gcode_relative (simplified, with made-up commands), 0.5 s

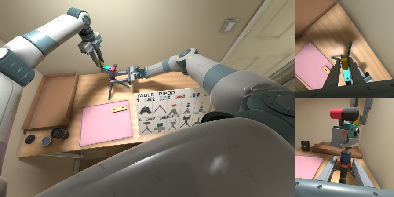R 713 -8 938, 30 94 -13, 95 -31 0, 52. L 747 25 1072, 0 0 -100, 69 -72 0, 29. Base. Camera 119 -27 1611, 44 -20 -87, -40 -92 0

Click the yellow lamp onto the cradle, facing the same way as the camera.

T1 G91 G1 X0.0 Y0.0 Z0.0 A0.0 B0.0 C0.0 S58.2
T2 G91 G1 X-0.3 Y-0.3 Z0.3 A0.0 B0.0 C0.0 S35.2
